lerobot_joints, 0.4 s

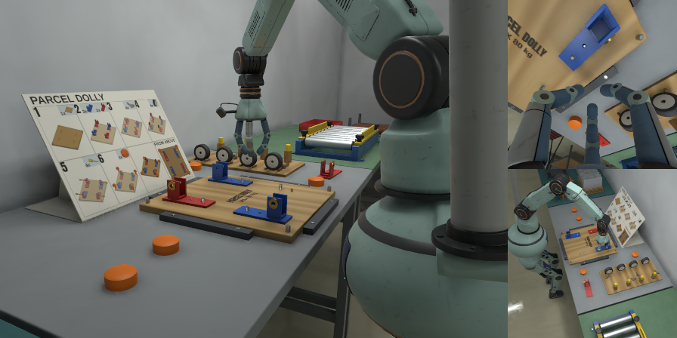R joints 36 38 88 4 50 33, 424 -335 904, -5 -1 -100, 32 -95 -1, 29, tips 0 -23 146, 19 11 146, -20 11 147. Torso joints 273. Base. Camera -43 635 1114, 41 -88 -24, -90 -43 2
{"j1.pos": 36.4, "j2.pos": 37.8, "j3.pos": 88.0, "j4.pos": 3.8, "j5.pos": 49.8, "j6.pos": 32.5, "grip.pos": 21, "thumb_x.pos": 0.0, "thumb_y.pos": -22.8, "thumb_z.pos": 146.3, "index_x.pos": 19.4, "index_y.pos": 11.0, "index_z.pos": 146.5, "middle_x.pos": -19.9, "middle_y.pos": 11.3, "middle_z.pos": 146.7, "t1.pos": 272.8, "forward.pos": 0.0, "left.pos": 0.0, "turn_left.pos": 0.0}

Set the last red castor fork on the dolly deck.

{"j1.pos": 48.2, "j2.pos": 38.9, "j3.pos": 89.7, "j4.pos": 6.4, "j5.pos": 47.2, "j6.pos": -9.0, "grip.pos": 21, "thumb_x.pos": 0.0, "thumb_y.pos": -22.9, "thumb_z.pos": 146.3, "index_x.pos": 19.8, "index_y.pos": 11.1, "index_z.pos": 146.6, "middle_x.pos": -20.1, "middle_y.pos": 11.3, "middle_z.pos": 146.8, "t1.pos": 272.9, "forward.pos": 0.0, "left.pos": -0.1, "turn_left.pos": 0.0}
